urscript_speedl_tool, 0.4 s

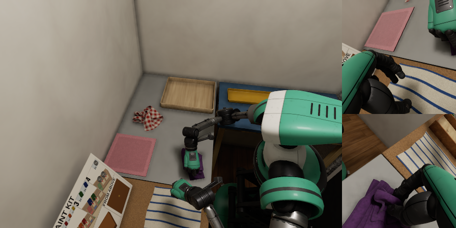R 117 1029 553, 1 100 0, 8 0 -100, 4, tips 19 34 125, 22 54 127, 8 52 125, -10 42 56, -22 42 51. L 51 913 377, 0 100 1, 63 1 -78, 36, tips 15 -21 124, 24 -73 125, 6 -73 125, -10 -40 66, -21 -39 59. Base. Camera 1861, 0 73 68, 100 0 0

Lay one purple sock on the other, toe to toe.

speedl(in_tool([0.000, 0.000, 0.000, 0.00, 0.00, 0.00]), a=5) # right
rq_move(166) # right
set_thumb([-0.009, -0.086, 0.019]) # right
set_index([0.005, 0.070, 0.006]) # right
set_middle([0.001, 0.055, 0.011]) # right
set_ring([0.000, -0.003, 0.018]) # right
set_little([0.000, -0.005, 0.010]) # right
speedl(in_tool([0.000, 0.000, 0.000, 0.00, 0.00, 0.00]), a=5) # left
rq_move(159) # left
set_thumb([0.000, 0.000, 0.000]) # left
set_index([0.000, 0.000, 0.000]) # left
set_middle([0.000, 0.000, 0.000]) # left
set_ring([0.000, 0.000, 0.000]) # left
set_little([0.000, 0.000, 0.000]) # left
set_base([0.000, 0.000, 0.000])
